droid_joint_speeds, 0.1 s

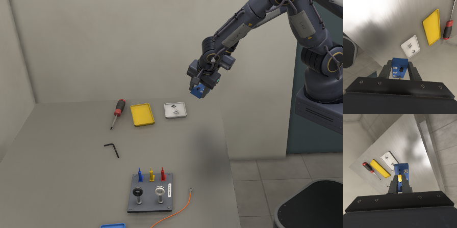R joints -48 79 20 52 -38 39 -43, 420 403 144, 21 49 -84, -84 -35 -42, 10. L joints 78 18 34 110 2 25 -124, 387 479 132, 46 -8 -89, 84 36 40, 44. Torso joints 536. Camera -668 1364 847, 70 -50 -51, -61 -79 -6

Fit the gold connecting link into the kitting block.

[-0.14, 0.14, 0.02, -0.28, 0.03, 0.14, 0.01, 1.00, -0.01, 0.00, 0.00, 0.00, 0.00, 0.00, 0.01, 0.69, 0.000]
